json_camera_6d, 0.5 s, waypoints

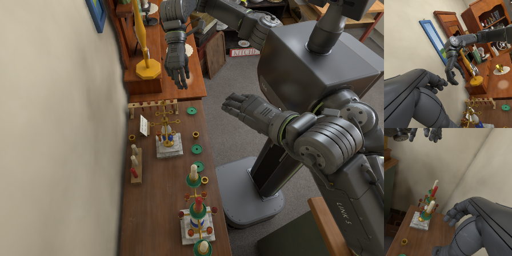R -21 -152 685, 23 67 70, -22 74 -63, 42, tips 12 12 105, 20 67 105, 5 67 105, -8 34 56, -18 32 50. L 128 -31 500, -12 13 98, 67 74 -2, 81, tips 13 10 103, 18 -89 104, 3 -90 105, -11 -90 102, -24 -88 86. Base. Camera 951, 0 -58 -81
{"right": {"position": [-0.021, -0.152, 0.685], "rotation": [0.948, 0.007, -0.320, -0.219, 0.742, -0.633], "gripper": 0.042, "thumb": [0.012, 0.012, 0.105], "index": [0.020, 0.067, 0.105], "middle": [0.005, 0.067, 0.105], "ring": [-0.008, 0.034, 0.056], "little": [-0.018, 0.032, 0.050]}, "left": {"position": [0.128, -0.031, 0.500], "rotation": [0.735, -0.654, 0.178, 0.667, 0.745, -0.017], "gripper": 0.081, "thumb": [0.013, 0.010, 0.103], "index": [0.018, -0.089, 0.104], "middle": [0.003, -0.090, 0.105], "ring": [-0.011, -0.090, 0.102], "little": [-0.024, -0.088, 0.086]}, "base": [0.000, 0.000, 0.000]}

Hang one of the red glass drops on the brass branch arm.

{"right": {"position": [-0.043, -0.149, 0.719], "rotation": [0.939, 0.063, -0.338, -0.273, 0.737, -0.619], "gripper": 0.046, "thumb": [0.012, 0.010, 0.105], "index": [0.020, 0.068, 0.105], "middle": [0.005, 0.069, 0.105], "ring": [-0.008, 0.034, 0.056], "little": [-0.018, 0.032, 0.050]}, "left": {"position": [0.129, -0.032, 0.500], "rotation": [0.735, -0.654, 0.178, 0.667, 0.745, -0.017], "gripper": 0.081, "thumb": [0.013, 0.010, 0.103], "index": [0.018, -0.089, 0.104], "middle": [0.003, -0.090, 0.105], "ring": [-0.011, -0.090, 0.102], "little": [-0.024, -0.088, 0.086]}, "base": [0.000, 0.000, 0.000]}
